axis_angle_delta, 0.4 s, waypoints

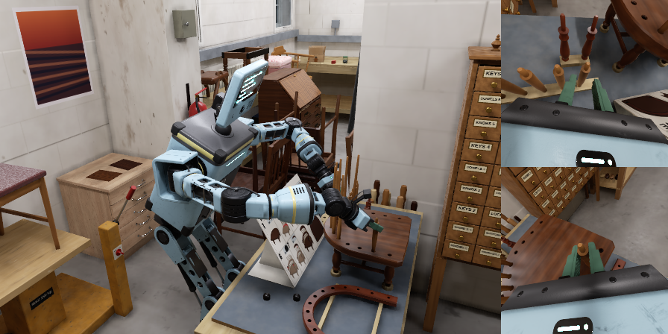R 776 -147 1031, 64 51 -58, 63 -78 0, 16. L 572 265 898, 71 -28 -65, -36 -93 0, 30. Base. Camera 890 -1379 1755, -40 83 -39, 91 42 -2

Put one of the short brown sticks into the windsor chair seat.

right position: 0.0 0.0 -1.0; gripper: 0.0
left position: 0.0 0.0 0.0
base: 0.0 0.0 0.0
